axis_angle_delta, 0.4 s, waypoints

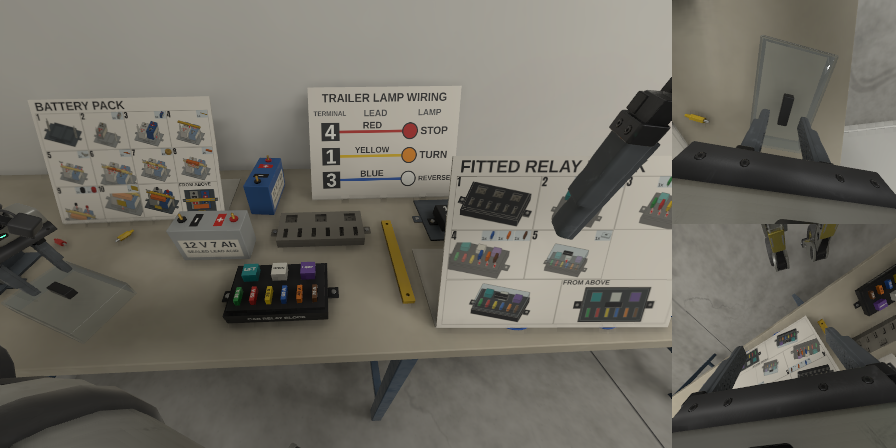R 308 -147 326, 0 0 -100, 0 100 0, 110. L 183 597 83, 0 0 -100, -100 -3 0, 40. Base. Camera 118 29 449, 69 25 -68, 35 -94 0

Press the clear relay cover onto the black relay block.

right position: 0.0 0.0 0.0
left position: -0.2 -0.1 -3.2
base: 0.0 0.0 0.0
